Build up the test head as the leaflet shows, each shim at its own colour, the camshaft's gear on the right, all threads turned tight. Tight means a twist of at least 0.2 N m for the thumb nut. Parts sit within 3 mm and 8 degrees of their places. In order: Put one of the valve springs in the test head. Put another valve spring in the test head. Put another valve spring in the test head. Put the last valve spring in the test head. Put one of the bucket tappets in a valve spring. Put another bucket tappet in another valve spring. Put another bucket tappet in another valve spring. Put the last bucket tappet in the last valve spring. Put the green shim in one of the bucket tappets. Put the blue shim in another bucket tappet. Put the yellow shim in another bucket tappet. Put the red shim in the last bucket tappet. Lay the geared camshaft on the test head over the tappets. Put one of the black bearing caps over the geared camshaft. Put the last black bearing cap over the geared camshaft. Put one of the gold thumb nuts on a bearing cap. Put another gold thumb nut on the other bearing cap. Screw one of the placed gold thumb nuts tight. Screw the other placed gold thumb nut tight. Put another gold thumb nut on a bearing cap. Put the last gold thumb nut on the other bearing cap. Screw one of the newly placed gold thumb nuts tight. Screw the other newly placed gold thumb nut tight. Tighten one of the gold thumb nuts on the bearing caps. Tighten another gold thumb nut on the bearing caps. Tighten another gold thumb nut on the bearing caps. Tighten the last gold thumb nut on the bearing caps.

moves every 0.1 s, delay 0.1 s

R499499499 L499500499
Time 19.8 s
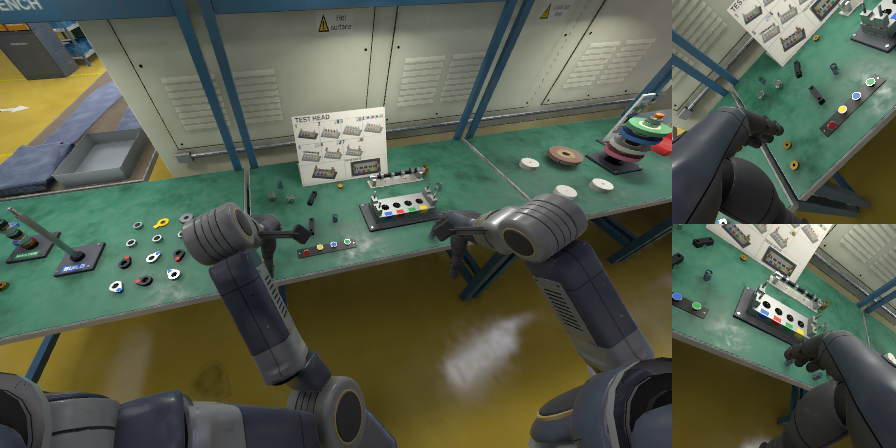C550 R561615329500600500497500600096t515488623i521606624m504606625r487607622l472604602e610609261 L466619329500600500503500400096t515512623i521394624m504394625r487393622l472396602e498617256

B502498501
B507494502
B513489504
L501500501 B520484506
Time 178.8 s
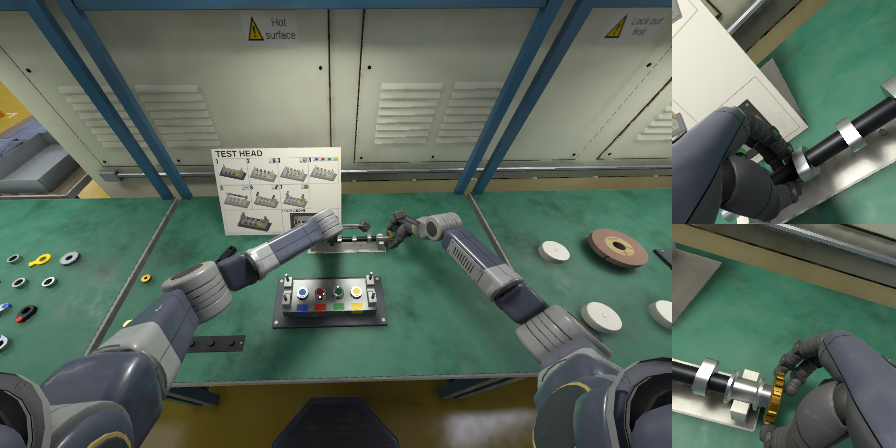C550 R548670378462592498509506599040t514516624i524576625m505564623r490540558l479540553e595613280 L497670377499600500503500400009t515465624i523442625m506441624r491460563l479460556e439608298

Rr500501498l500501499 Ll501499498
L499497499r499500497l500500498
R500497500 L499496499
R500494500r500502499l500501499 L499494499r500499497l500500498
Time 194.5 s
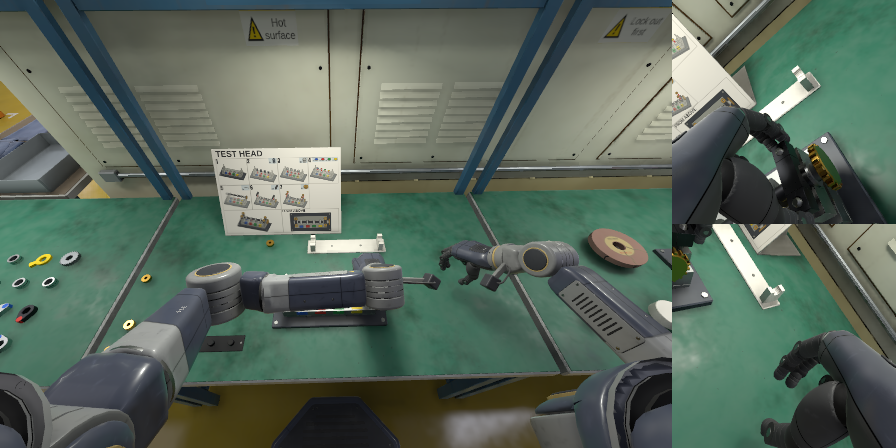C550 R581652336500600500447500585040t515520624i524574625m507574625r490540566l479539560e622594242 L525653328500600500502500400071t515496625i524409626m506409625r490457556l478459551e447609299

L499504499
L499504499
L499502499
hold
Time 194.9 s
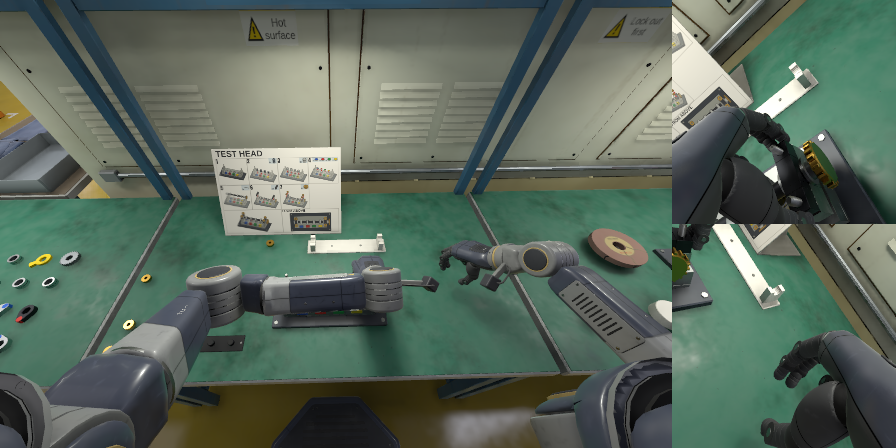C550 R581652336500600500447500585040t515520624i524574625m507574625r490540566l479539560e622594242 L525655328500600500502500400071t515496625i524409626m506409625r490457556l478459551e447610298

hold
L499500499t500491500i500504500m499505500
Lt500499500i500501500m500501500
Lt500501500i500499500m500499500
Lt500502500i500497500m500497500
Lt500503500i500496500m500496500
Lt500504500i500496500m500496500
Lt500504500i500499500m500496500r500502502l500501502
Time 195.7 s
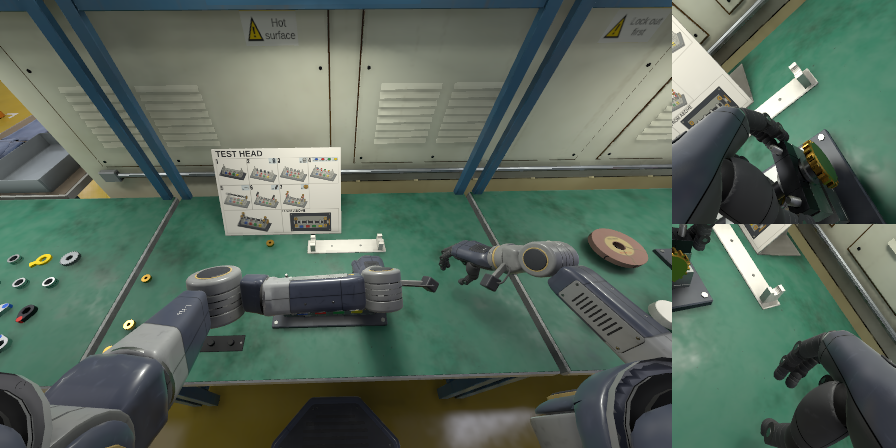C550 R581652336500600500447500585040t515520624i524574625m507574625r490540566l479539560e622594242 L525655328500600500502500400080t515500625i524405626m506405625r490457556l478459551e447610298

Li500499500r500501504l501503503
Lt500502500r500503504l501502505
Li500499500r500501506
Lr500500504
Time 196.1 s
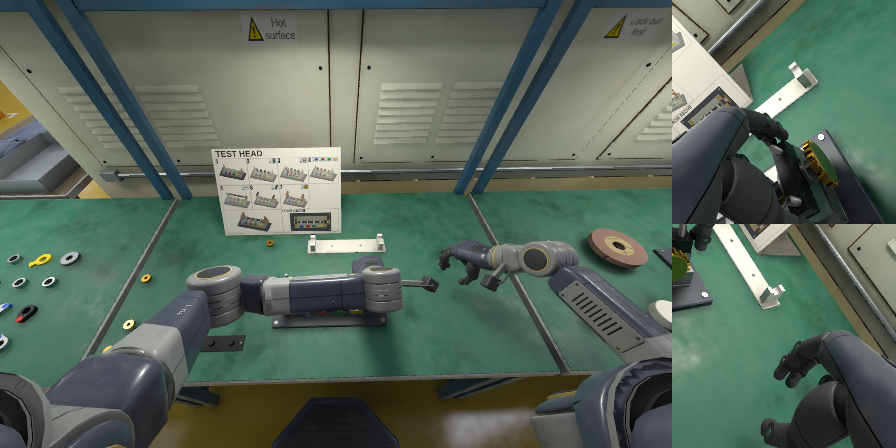C550 R581652336500600500447500585040t515520624i524574625m507574625r490540566l479539560e622594242 L525655328500600500502500400086t515504624i524404626m506403625r490460561l479461556e447610298

Lr500500504l500500502
L499496499t500503500i500496500m500497500
L497488499r500500502l500500502e499494505
L492481499e493492506
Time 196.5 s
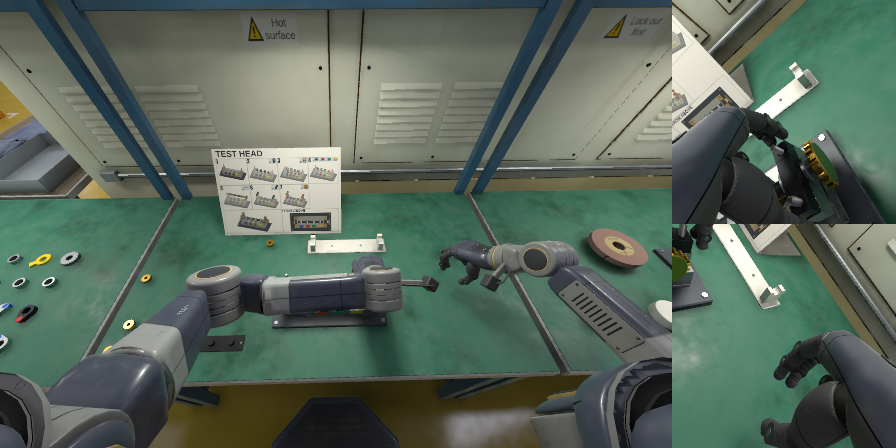C550 R581652336500600500447500585040t515520624i524574625m507574625r490540566l479539560e622594242 L524653328500600500502500400091t515506624i524400626m506400625r490460565l478461558e446609299

L480481499500501500500r500500501
L467484498l501500501
L454488498500502500500e456502490
L447492498500502500500e448501485
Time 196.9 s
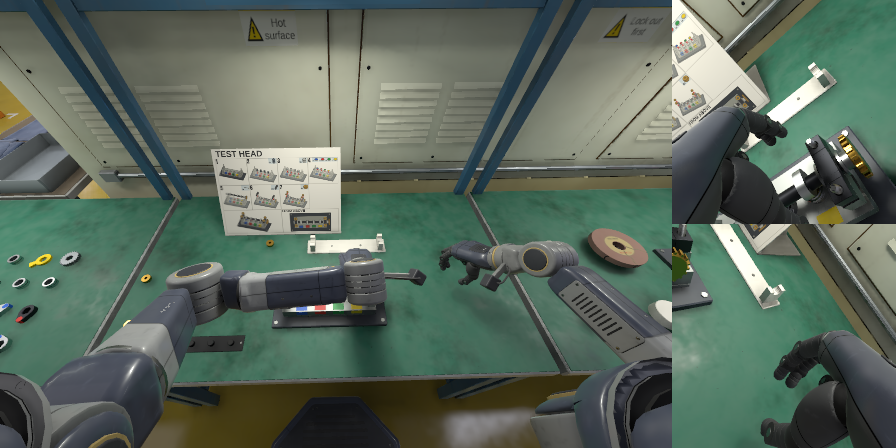C550 R581652336500600500447500585040t515520624i524574625m507574625r490540566l479539560e622594242 L511646327500600500500500400092t515507624i524399626m506400625r490460566l479461559e433608297

L445496498500502500500e446501479
R499499499 L445499497500502500500e447499473
L445500498500502500500e447496468
L445502498e449492464
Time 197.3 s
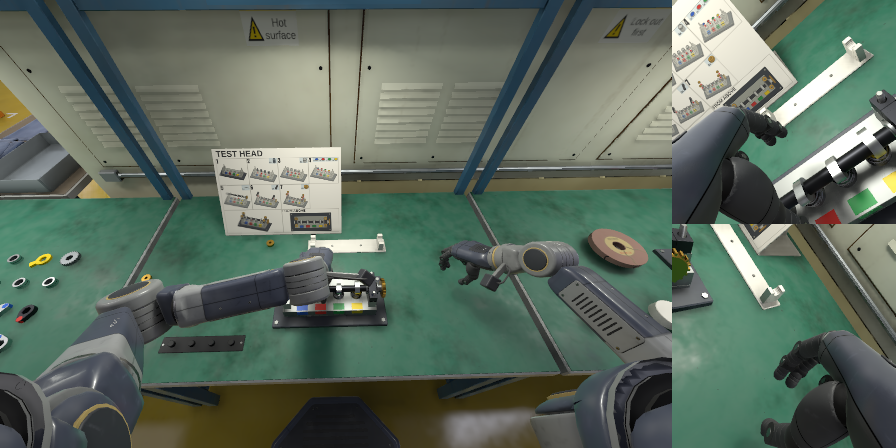C550 R581652336500600500447500585040t515520624i524574625m507574625r490540566l479539560e622594242 L488645327501600501497501400092t515507624i524399626m506400625r490460566l479461560e410608285

L444503498499501501500
L444504498499502500500
L445505498500502500500e458481453
L445506498500502500500e464476453
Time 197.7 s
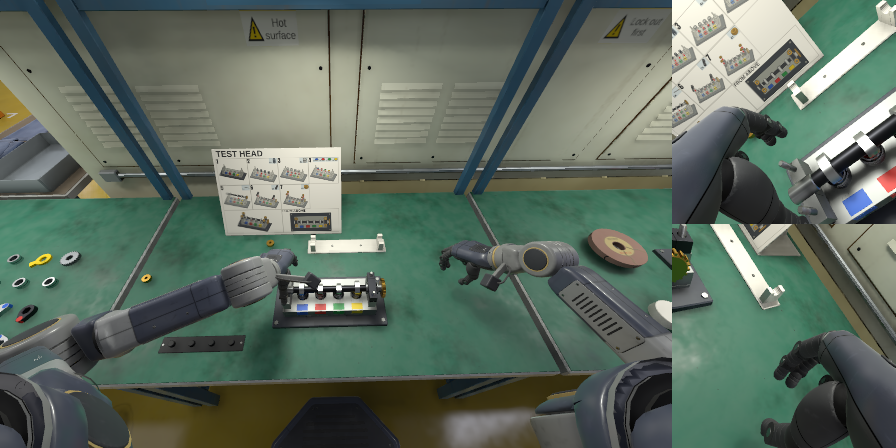C550 R582652336500600500447500585040t515520624i524574625m507574625r490540566l479539560e622594242 L468647326501600500494500400092t515507624i524399626m506400625r490460566l479461560e395604271

L445507498e470475453
L445509498500501500500e476474455
L445510498500502500500e480471458
L446510499500502500500e485471464
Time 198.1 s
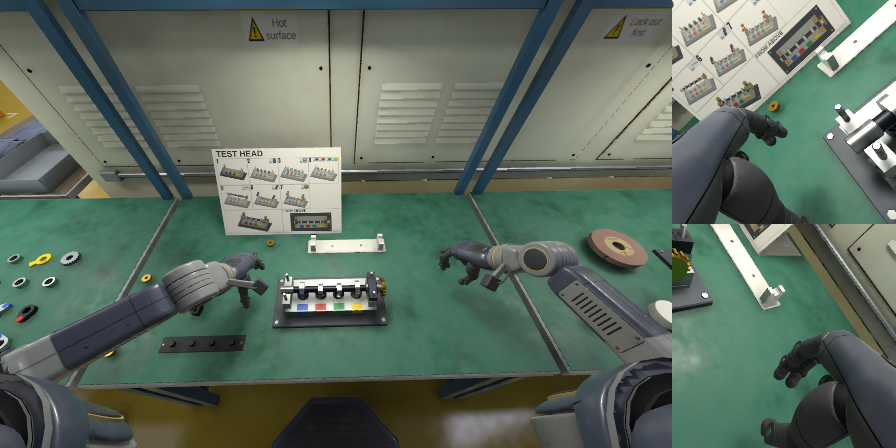C550 R582652336500600500447500585040t515520624i524574625m507574625r490540566l479539560e622594242 L444650325500600500492500400092t515507624i524399626m506400625r490460566l479461560e382594251

L447511499e488470471
L448513498500502500500
L448515498
L450517498500502500500
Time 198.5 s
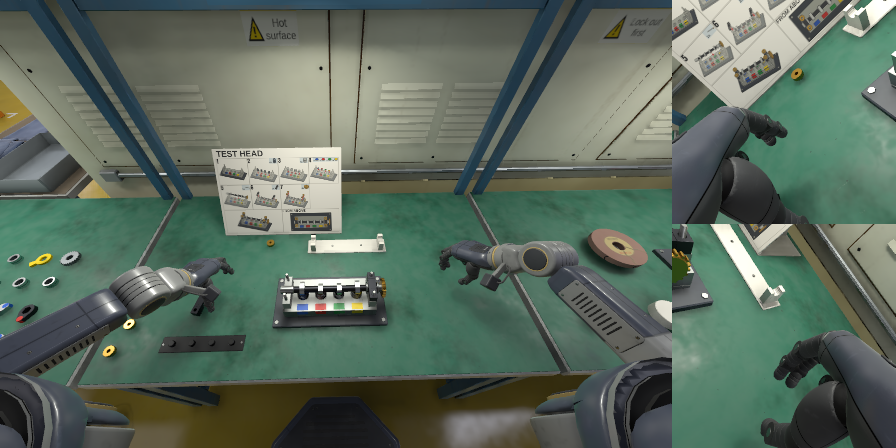C550 R582652336500600500447500585040t515520624i524574625m507574625r490540566l479539560e622594242 L418657324500600500489500401092t515507624i524399626m506400625r490460566l479461560e376577236

L453520498500502500500
L460521499
L473521500501501500500
L485517500
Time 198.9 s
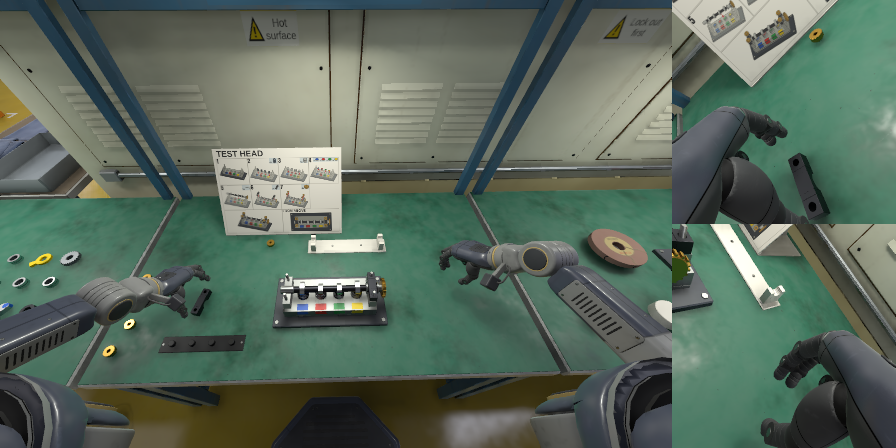C550 R582652336500600500447500585040t515520624i524574625m507574625r490540566l479539560e623594242 L402665324500600500487500401092t515507624i524399626m506400625r490460566l479461560e375568238

L494508499
hold
hold
hold
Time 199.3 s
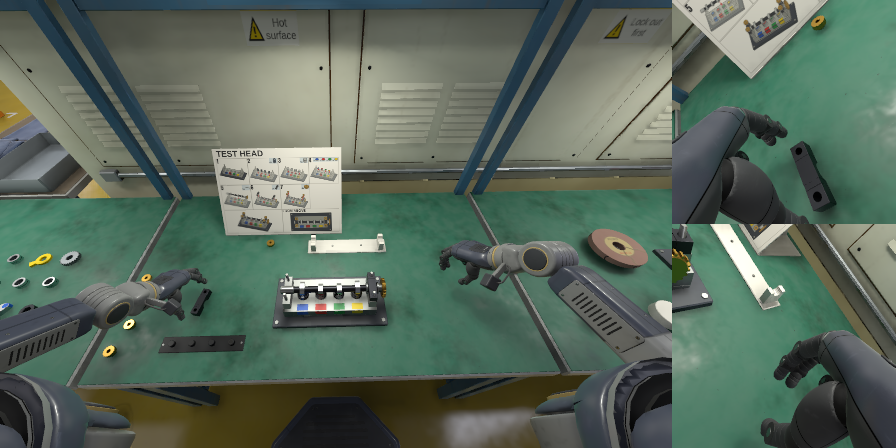C550 R582652336500600500447500585040t515520624i524574625m507574625r490540566l479539560e622594242 L400668324500600500486500401092t515507624i524399626m506400625r490460566l479461560e374567242

L501500499
L502500499
L502500499
hold
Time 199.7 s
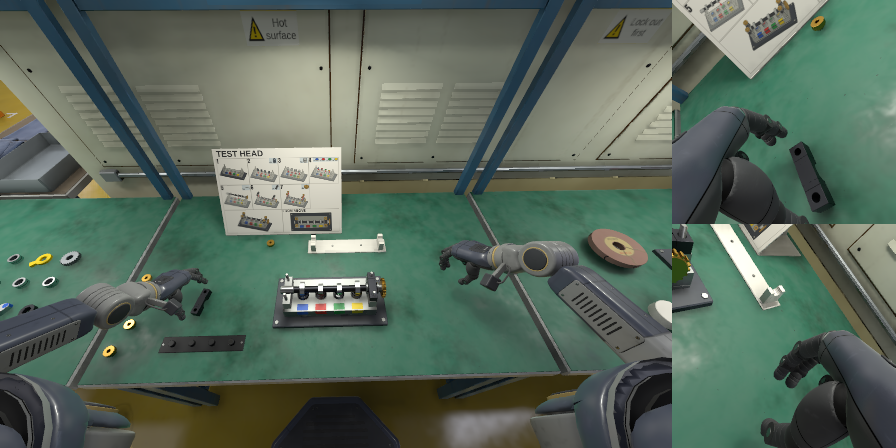C550 R582652336500600500447500585040t515520624i524574625m507574625r490540566l479539560e623594242 L400668324500600500486500401092t515507624i524399626m506400625r490460566l479461560e374568241

hold
hold
Le500504496
Le502517488
Le504526480
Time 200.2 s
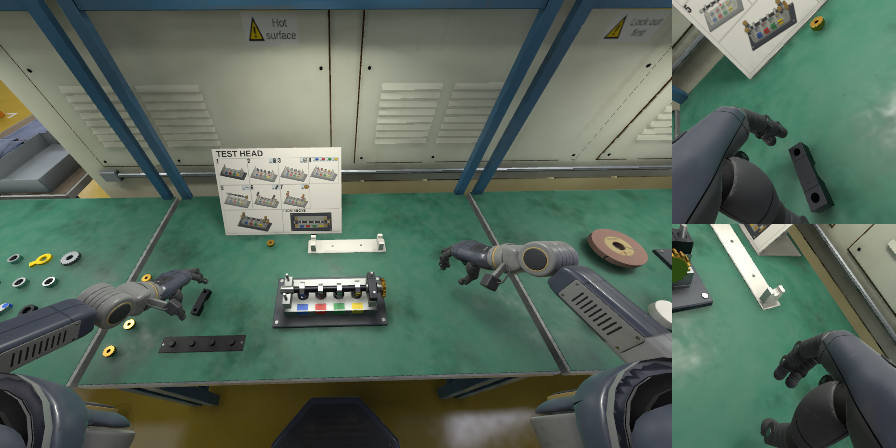C550 R582652336500600500447500585040t515520624i524574625m507574625r490540566l479539560e623594242 L400668324500600500486500401092t515507624i524399626m506400625r490460566l479461560e375571238

Le507532477
Le510535477
Le514539479
Le517539481
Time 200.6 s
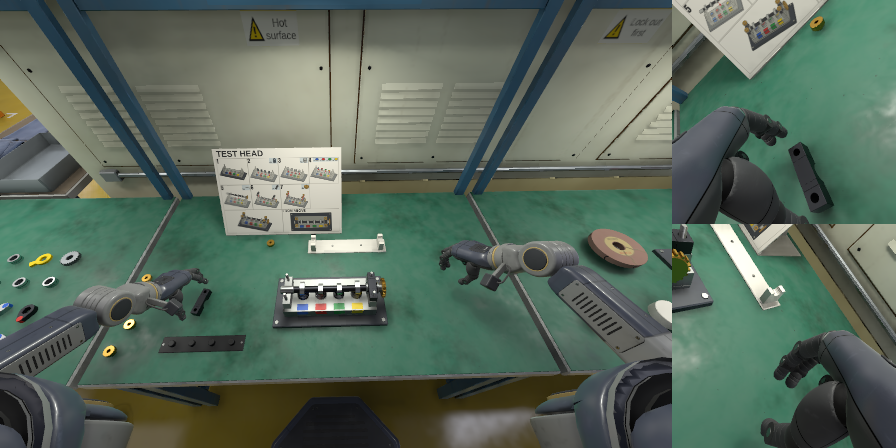C550 R582652336500600500447500585040t515520624i524574625m507574625r490540566l479539560e623594242 L400668324501600500486500401092t515507624i524399626m506400625r490460566l479461560e377582231

Le513527488
hold
hold
hold
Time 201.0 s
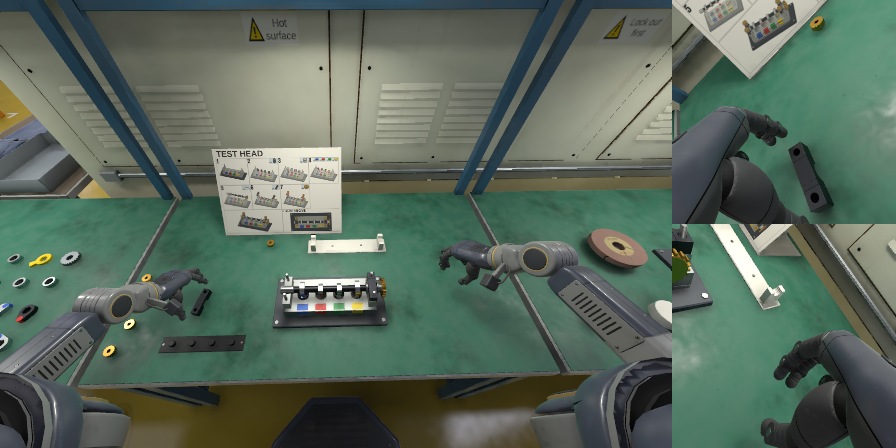C550 R582652336500600500447500585040t515520624i524574625m507574625r490540566l479539560e622594242 L400668324500600500486500401092t515507624i524399626m506400625r490460566l479461560e382593225

L504505500
L507510501
L506512501500501500500
L503512500
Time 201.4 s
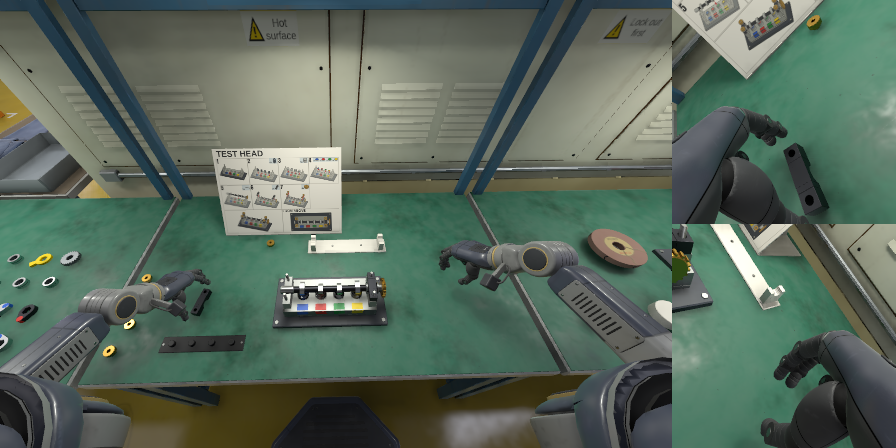C550 R582652336500600500447500585040t515520624i524574625m507574625r490540566l479539560e622594242 L402671324500600500486500401092t515507624i524399626m506400625r490460566l479461560e383595226

L501511499
L501508499t500496500i500503500m500505500
L501504499t500488500i500511500m500512500
Lm500512500
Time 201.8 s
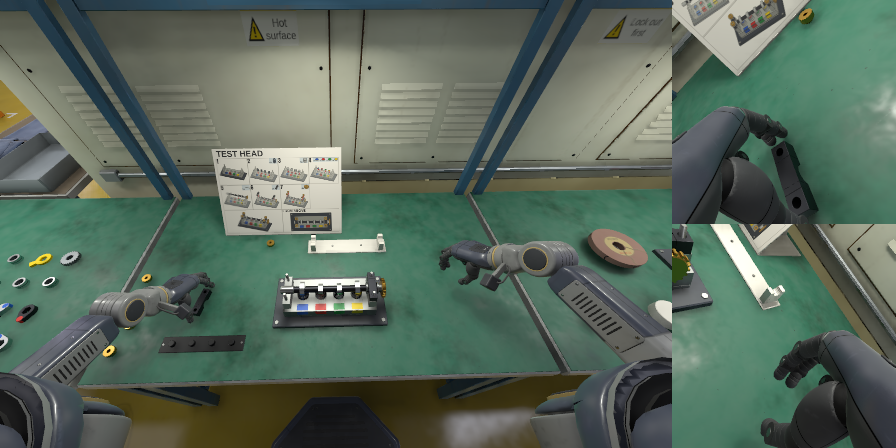C550 R582652336500600500447500585040t515520624i524574625m507574625r490540566l479539560e622594242 L403676324500600500485500401087t515504625i524402626m506403625r490460566l479461560e384597227

Lt500492499i500509499m500505500
Lt500501500i500498499
Lt500494501i500499500m500503500r500500499l500500499
Lt500488501i499502501m500505500r500500497l500500498
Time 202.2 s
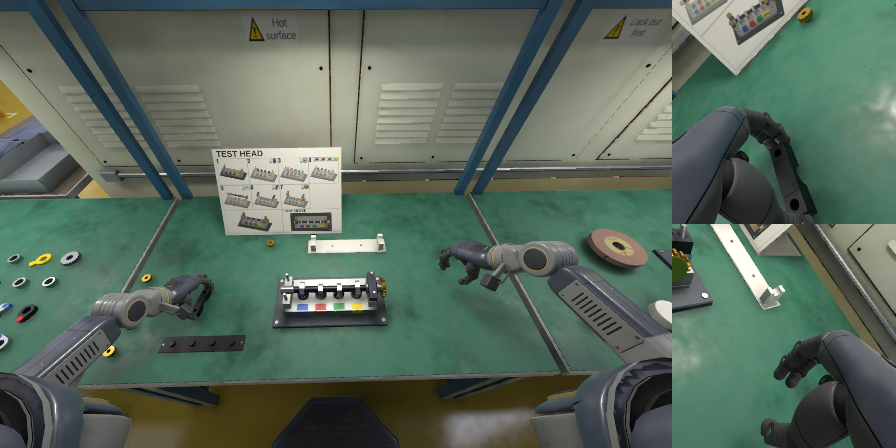C550 R582652336500600500447500585040t515520624i524574625m507574625r490540566l479539560e622594242 L403676324500600500485500401075t515499624i524409625m506410625r490460566l479461560e384597227

Lt500484500i499506501m500507500l501500497
Lm500508499r500500497
L500499500i500506500m500509499r500500497l501499497
L500496500r500500497
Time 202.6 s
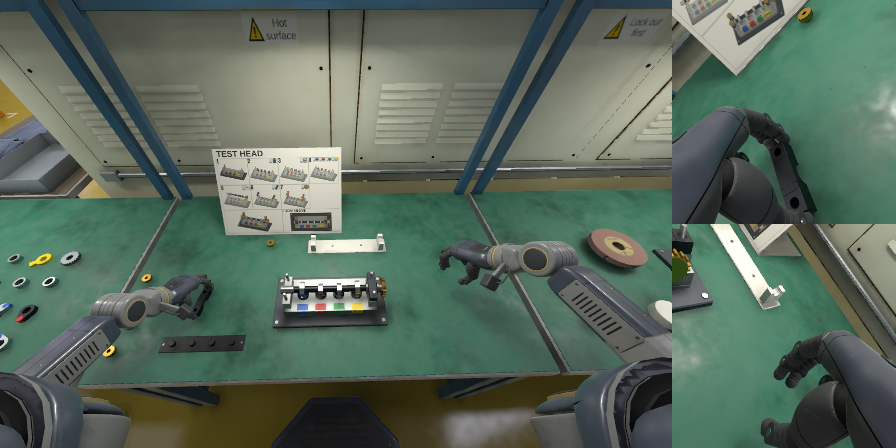C550 R582652336500600500447500585040t515520624i524574625m507574625r490540566l479539560e622594242 L403676324500600500485500401071t515496625i523409626m506409625r490460563l479461556e384597227

L502490499r500500497l500500498
L506483499r500500497l500500498
L517478499500498500500
L529475499500497500500
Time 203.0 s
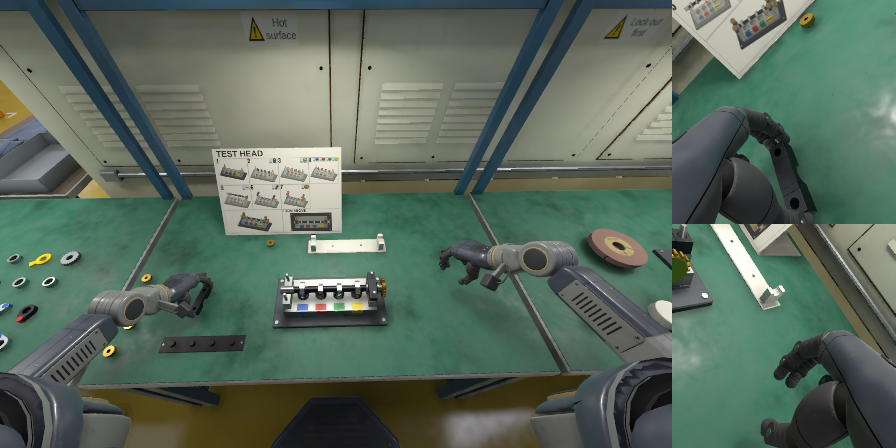C550 R582652336500600500447500585040t515520624i524574625m507574625r490540566l479539560e623594242 L405671324500600500485500401071t515496625i524409626m506410625r490460559l479460553e384597226

L540474500500497500500r500499498l500499498
L546474500500497500500
L548475500500496500500
L548476500500496500500r499499499l500499499
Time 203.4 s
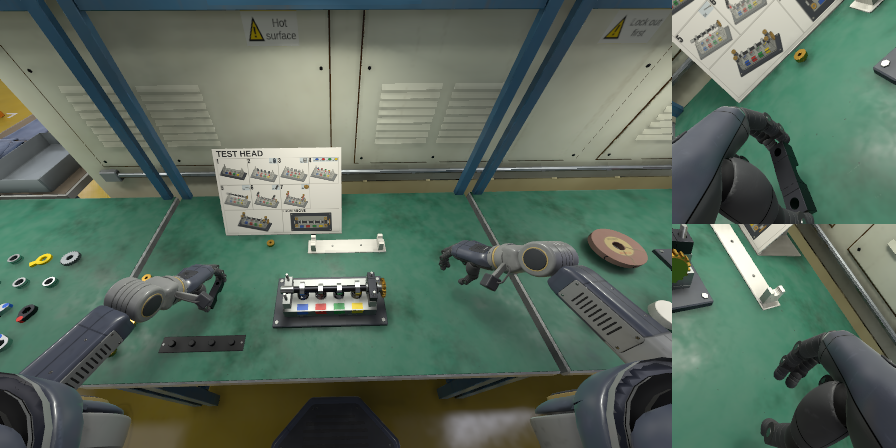C550 R582652336500600500447500585040t515520624i524574625m507574625r490540566l479539560e622594242 L422660325500600500490500400071t515496625i524409626m506410625r491459557l479459551e389605228

L549477500500496500500
L550478499500496500500
L550480500500496500500r500498499
L550481500500496500500e520519542
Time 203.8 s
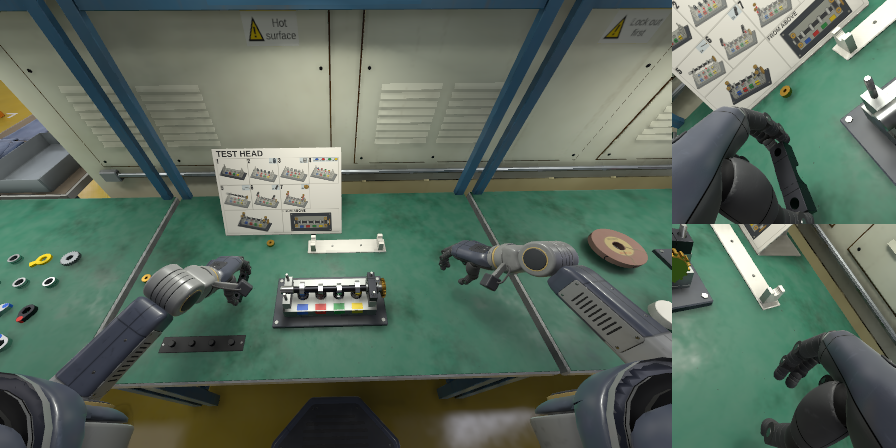C550 R582652336500600500447500585040t515520624i524574625m507574625r490540566l479539560e622594242 L441652325500600500496500400071t515496625i524409626m506410625r490458556l478458551e394613236

L549483499500497500500
L546486499500497500500
L536493499500497500500
L524499499
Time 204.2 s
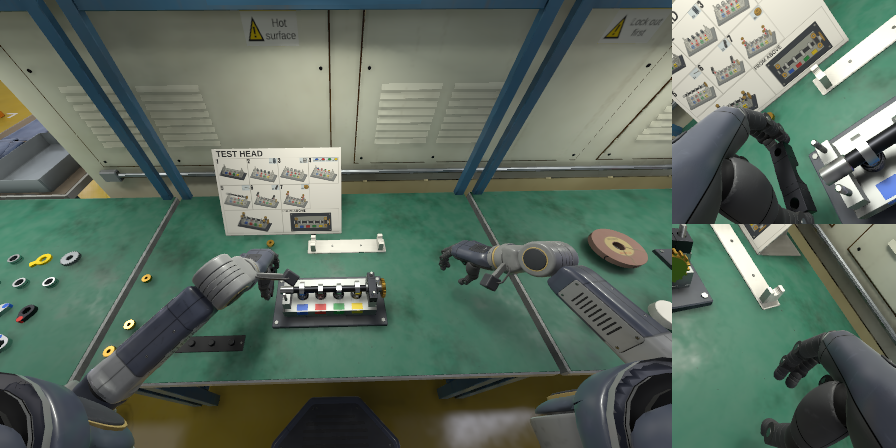C550 R581652336500600500447500585040t515520624i524574625m507574625r490540566l479539560e622594242 L464644326500600500502500400071t515496625i524409626m506410625r490457556l478458551e406622256

L511501499
L503500499
hold
hold
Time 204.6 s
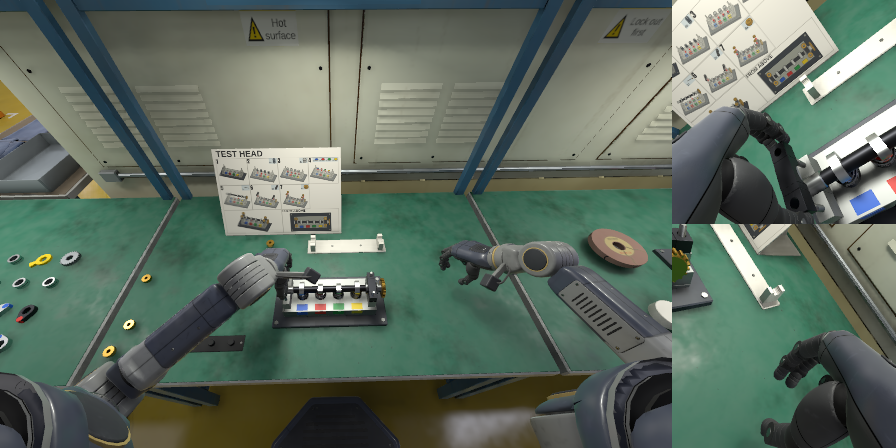C550 R581652336500600500447500585040t515520624i524574625m507574625r490540566l479539560e622594242 L468645326500600500503500400071t515496625i524409626m506410625r490457556l478458551e408623258

hold
hold
L498500499
hold
L498499499
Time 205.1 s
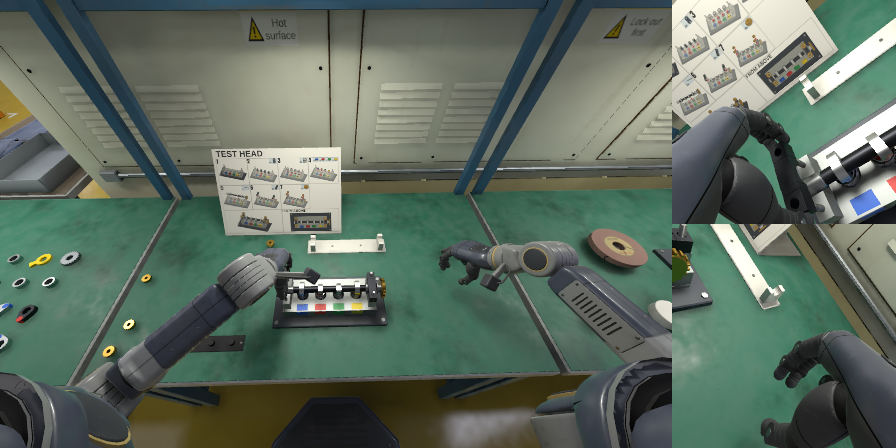C550 R581652336500600500447500585040t515520624i524574625m507574625r490540566l479539560e622594242 L468645326500600500503500400071t515496625i524409626m506410625r490457556l478458551e408623258

hold
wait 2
L500500498
L500502498
L501504499
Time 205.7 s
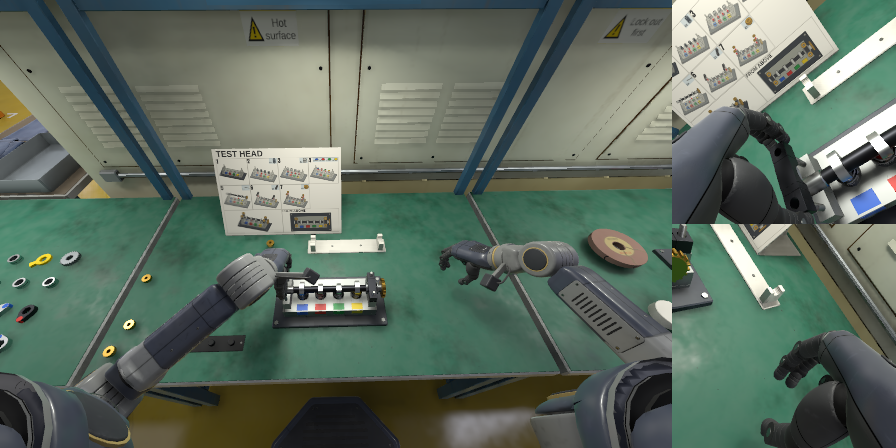C550 R581652336500600500447500585040t515520624i524574625m507574625r490540566l479539560e622594242 L468645326500600500503500400071t515496625i524409626m506410625r490457556l478458551e408623258

L500505499
L500505499
L499505499
L499505499
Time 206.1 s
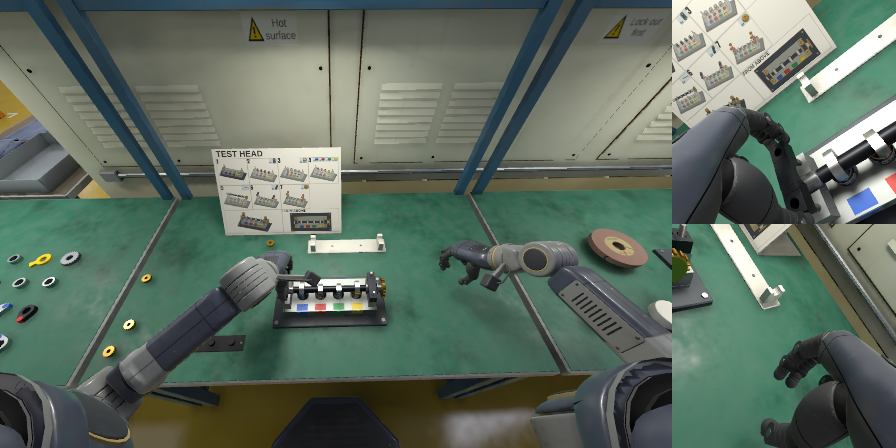C550 R581652336500600500447500585040t515520624i524574625m507574625r490540566l479539560e622594242 L468648326500600500503500400071t515496625i524409626m506410625r490457556l478458551e408623257

L499505499
L500504499
L500504499
L499505499
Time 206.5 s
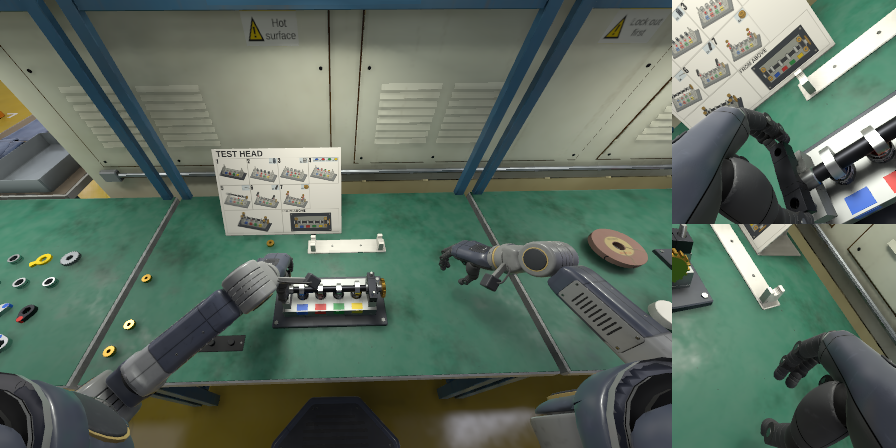C550 R581652336500600500447500585040t515520624i524574625m507574625r490540566l479539560e622594242 L468650326500600500503500400071t515496625i524409626m506410625r490457556l478458551e408623255

L499505499
L499505498e498499500
L500505498e498499500
L499505499
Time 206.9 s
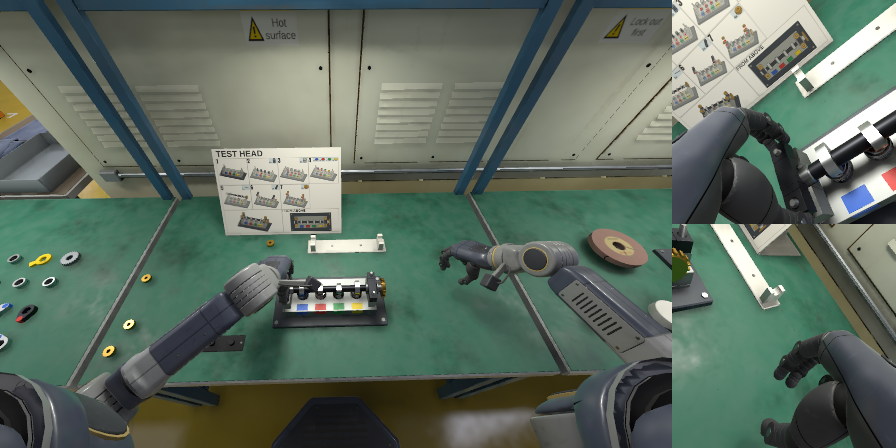C550 R581652336500600500447500585040t515520624i524574625m507574625r490540566l479539560e622594242 L468653326500600500503500400071t515496625i524409626m506410625r490457556l478458551e407623254

L499504499
L500504499
L500502499
hold
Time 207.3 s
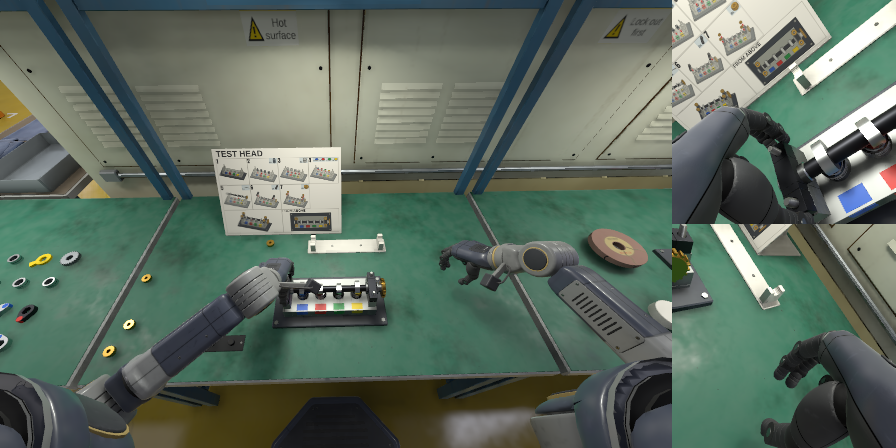C550 R581652336500600500447500585040t515520624i524574625m507574625r490540566l479539560e622594242 L468655326500600500503500400071t515496625i524409626m506410625r490457556l478458551e407623254

L499499499
hold
L499500499t501489500i500504500m499507499
Lt500496500i500501500m500503500
Lt500501500i500499500m500499500
Lt500502500i500498500m500498500
Lt500503500i500497500m500497500
Lt500504500i500496500m500496500
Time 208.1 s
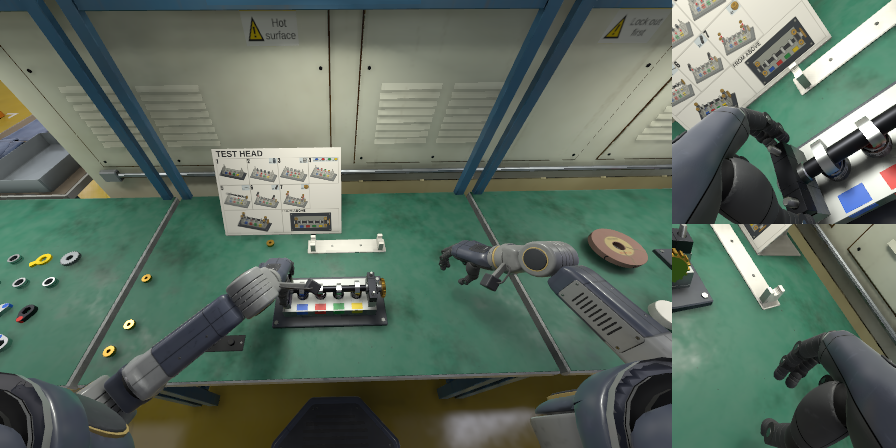C550 R581652336500600500447500585040t515520624i524574625m507574625r490540566l479539560e622594242 L468655326500600500503500400076t515498624i524408625m506408625r490457556l478458551e407623253

Lt500504500i500496500m500495500r500501502l500501501
Lt500503500r500502506l500502505
Lr500502504l500501504
Lt500501500r500503504l501501506
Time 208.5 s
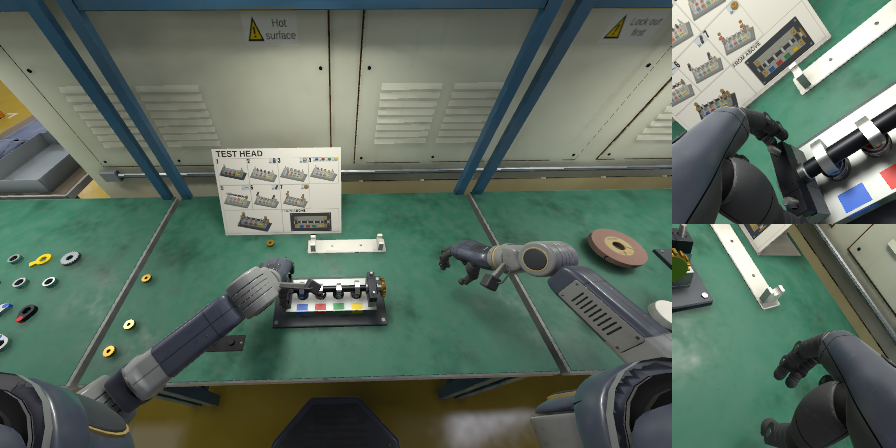C550 R581652336500600500447500585040t515520624i524574625m507574625r490540566l479539560e622594242 L468655326500600500503500400085t515503624i524403625m506403625r490459560l478460554e407623253

Lr500502504
Ll501501504
Lr500500502l500500502
Lr500500502
L500498499t500497500i500503500m500504500r500499502
